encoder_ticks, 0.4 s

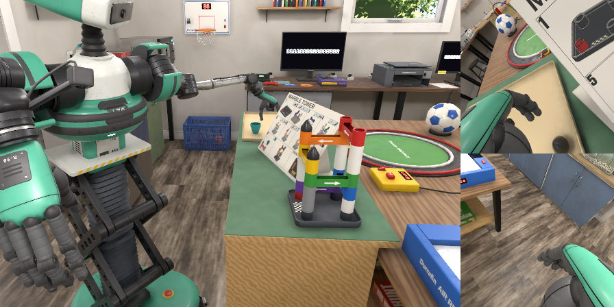R joints 77 63 -48 92 -110 91 -123, 560 -349 1074, -8 34 -94, 85 -47 -24, 96, tips 15 -12 123, 21 106 124, 4 106 125, -13 107 122, -28 104 102. L joints 132 130 -102 63 74 -58 -18, 100 841 882, 0 -1 -100, -64 -77 1, 63, tips 15 -8 124, 23 -86 126, 6 -86 125, -10 -40 66, -22 -39 59. Torso joints 255. Base. Camera 944 -488 1338, -59 71 -38, 77 64 0
2928,2762,1506,3093,795,3082,648,96,15,-12,123,21,106,124,4,106,125,-13,107,122,-28,104,102,3549,3530,882,2762,2895,1386,1839,63,15,-8,124,23,-86,126,6,-86,125,-10,-40,66,-22,-39,59,255,0,0,2048

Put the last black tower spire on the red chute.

2927,2763,1506,3093,796,3081,647,96,15,-12,123,21,106,124,4,106,125,-13,107,122,-28,104,102,3595,3525,821,2693,2909,1442,1792,63,15,-8,124,23,-86,126,6,-85,125,-10,-40,65,-21,-39,59,255,0,0,2048
